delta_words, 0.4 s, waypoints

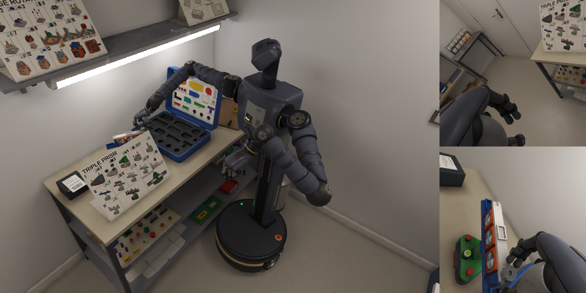R -437 983 1346, 1 100 1, -99 0 14, 33, tips 15 23 124, 23 71 125, 6 71 125, -10 40 66, -21 39 59. L 71 803 790, 0 100 0, 94 -1 33, 21, tips 15 -29 125, 24 -65 125, 7 -65 125, -10 -41 66, -21 -39 60. Base. Camera 1192, 1 64 77, 100 -2 0

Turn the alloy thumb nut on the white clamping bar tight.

R away 2 ccw 38 open 1t500500500m500500500r500501500l500500500 L right 0 open 1t500500500i500500500m500500500l499500499 B500500500
